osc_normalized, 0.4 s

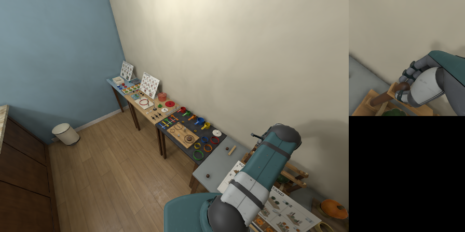R 497 -547 233, 1 1 -100, 60 -80 0, 17, tips 16 31 124, 24 62 125, 6 64 125. Base. Camera 23 166 1033, 73 -6 -68, -8 -100 0

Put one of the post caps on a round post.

[0.000, 0.000, 0.000, 0.000, 0.000, 0.000, 0.70, -0.001, -0.097, 0.026, 0.007, 0.042, 0.011, 0.003, 0.057, 0.019, 0.000, 0.000, 0.000]
